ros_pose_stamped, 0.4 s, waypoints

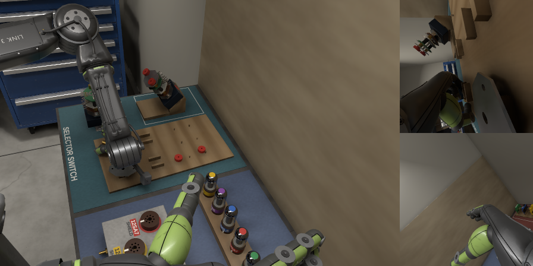R 448 -294 436, 82 55 -14, 57 -82 6, 96, tips 15 -12 123, 21 106 124, 4 106 125, -13 107 122, -28 104 102. L 362 260 10, -57 54 -61, -69 -73 0, 12, tips 17 -28 106, 18 -66 107, 6 -43 74, -10 -40 66, -22 -39 60. Base. Camera 328 -418 684, 32 65 -69, 92 -37 9
right_pose: {position: {x: 0.4479, y: -0.2938, z: 0.4359}, orientation: {x: -0.714, y: -0.241, z: -0.634, w: 0.175}}
right_gripper: {position: 0.0960}
right_thumb: {thumb_x: 0.0149, thumb_y: -0.0120, thumb_z: 0.1231}
right_index: {index_x: 0.0211, index_y: 0.1056, index_z: 0.1242}
right_middle: {middle_x: 0.0039, middle_y: 0.1063, middle_z: 0.1253}
right_ring: {ring_x: -0.0125, ring_y: 0.1067, ring_z: 0.1216}
right_little: {little_x: -0.0282, little_y: 0.1044, little_z: 0.1022}
left_pose: {position: {x: 0.3622, y: 0.2601, z: 0.0104}, orientation: {x: -0.834, y: 0.332, z: 0.409, w: 0.163}}
left_gripper: {position: 0.0121}
left_thumb: {thumb_x: 0.0167, thumb_y: -0.0277, thumb_z: 0.1062}
left_index: {index_x: 0.0175, index_y: -0.0662, index_z: 0.1074}
left_middle: {middle_x: 0.0064, middle_y: -0.0434, middle_z: 0.0740}
left_ring: {ring_x: -0.0099, ring_y: -0.0402, ring_z: 0.0664}
left_little: {little_x: -0.0215, little_y: -0.0391, little_z: 0.0602}
base: {forward: 0.0000, left: 0.0000, turn_left: 0.000}

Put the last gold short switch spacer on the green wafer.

right_pose: {position: {x: 0.4481, y: -0.2936, z: 0.4360}, orientation: {x: -0.714, y: -0.241, z: -0.634, w: 0.174}}
left_pose: {position: {x: 0.3621, y: 0.2603, z: 0.0101}, orientation: {x: -0.834, y: 0.332, z: 0.409, w: 0.163}}
left_gripper: {position: 0.0035}
left_thumb: {thumb_x: 0.0178, thumb_y: -0.0329, thumb_z: 0.1063}
left_index: {index_x: 0.0187, index_y: -0.0580, index_z: 0.1076}
left_middle: {middle_x: 0.0058, middle_y: -0.0436, middle_z: 0.0738}
left_ring: {ring_x: -0.0099, ring_y: -0.0402, ring_z: 0.0665}
left_little: {little_x: -0.0213, little_y: -0.0391, little_z: 0.0602}
base: {forward: 0.0000, left: 0.0001, turn_left: 0.000}
